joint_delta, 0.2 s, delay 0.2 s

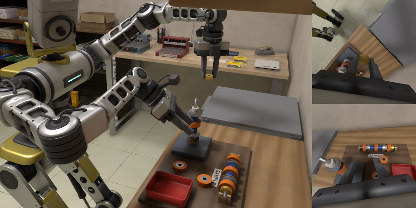R joints 91 31 -81 115 -133 82 72, 521 -44 149, 75 16 -64, 21 -98 0, 54. L joints 131 20 -129 58 -47 94 142, 537 198 234, 0 0 -100, 90 44 0, 29. Torso joints 338. Base. Camera 648 -786 554, -27 87 -41, 95 31 2

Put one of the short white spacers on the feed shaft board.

R544362522471527598566500 L500499500499500501499471 B500500500
